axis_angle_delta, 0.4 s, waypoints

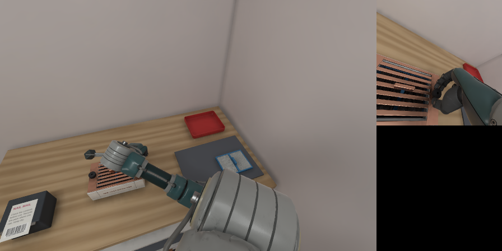R 459 -354 84, -1 0 -100, 39 -92 0, 23, tips 15 26 124, 24 64 126, 6 65 125, -10 40 66, -22 39 60. Base. Head -64 44. Camera 89 -77 693, 31 -65 -69, -90 -43 0

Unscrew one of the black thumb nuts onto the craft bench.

position: 0.0 -0.2 -0.2; rotation: 0.01 0.01 1.00 48.5; gripper: 0.4; thumb: 0.1 1.5 -0.3; index: -0.1 -0.7 -0.2; middle: 0.0 -0.7 -0.2; ring: 0.0 0.0 -0.4; little: 0.1 0.1 -0.4
base: 0.0 0.0 0.0
